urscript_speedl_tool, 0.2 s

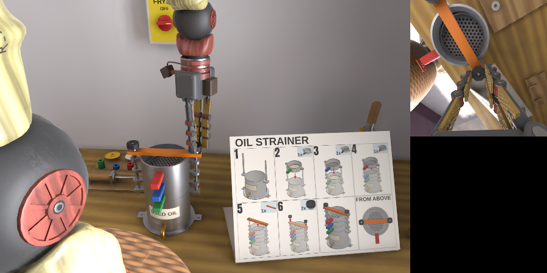R -19 291 559, 1 100 -1, 50 0 87, 26. Camera 1301, 0 44 90, 100 0 0

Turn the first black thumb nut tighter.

speedl(in_tool([0.001, 0.002, 0.000, -0.02, 0.00, 0.37]), a=5)
rq_move(255)
